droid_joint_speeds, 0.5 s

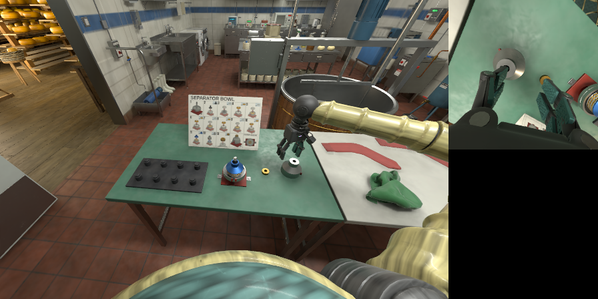R joints 116 82 65 122 94 89 -138, 566 -461 138, -1 0 -100, 6 100 0, 68. Torso joints 599. Head -16 42. Camera 130 -24 653, 71 -20 -68, -28 -96 0

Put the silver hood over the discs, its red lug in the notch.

[-0.01, 0.12, -0.05, -0.07, -0.07, -0.02, -0.45, 0.39, 0.000, 0.00, 0.00]
